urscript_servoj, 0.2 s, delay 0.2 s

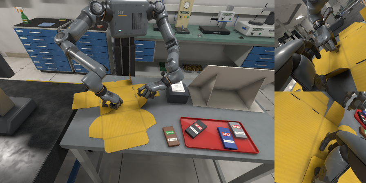R joints 37 56 -47 89 87 -61 -50, 566 -232 6, -2 -14 -99, 22 97 -14, 27, tips 17 16 108, 27 75 109, 6 44 75, -13 40 67. L joints 37 21 -32 77 91 -57 -62, 601 -42 65, 7 -47 -88, -11 87 -48, 27, tips 17 -17 107, 27 -77 109, 6 -44 75, -13 -41 67. Torso joints 716. Base. Camera 1089 -257 584, -71 24 -66, 30 95 3
servoj([0.6468, 0.9709, -0.8280, 1.5610, 1.5224, -1.0725, -0.8748]) # right
rq_move(184) # right
set_thumb([0.017, 0.016, 0.108]) # right
set_index([0.027, 0.075, 0.109]) # right
set_middle([0.006, 0.044, 0.075]) # right
set_ring([-0.013, 0.040, 0.067]) # right
servoj([0.6515, 0.3715, -0.5514, 1.3426, 1.5899, -0.9933, -1.0805]) # left
rq_move(184) # left
set_thumb([0.017, -0.017, 0.107]) # left
set_index([0.027, -0.077, 0.109]) # left
set_middle([0.006, -0.044, 0.075]) # left
set_ring([-0.013, -0.041, 0.067]) # left
set_torso([0.716])
set_base([0.000, 0.000, 0.0000])

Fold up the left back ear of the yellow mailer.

servoj([0.6458, 0.9553, -0.8453, 1.5449, 1.5087, -1.0681, -0.8745]) # right
rq_move(163) # right
set_thumb([0.018, 0.016, 0.108]) # right
set_index([0.028, 0.087, 0.113]) # right
servoj([0.6596, 0.2557, -0.5224, 1.2517, 1.6513, -0.9518, -1.1859]) # left
rq_move(186) # left
set_thumb([0.018, -0.017, 0.107]) # left
set_middle([0.006, -0.044, 0.074]) # left
set_torso([0.715])
set_base([0.000, 0.000, -0.0044])
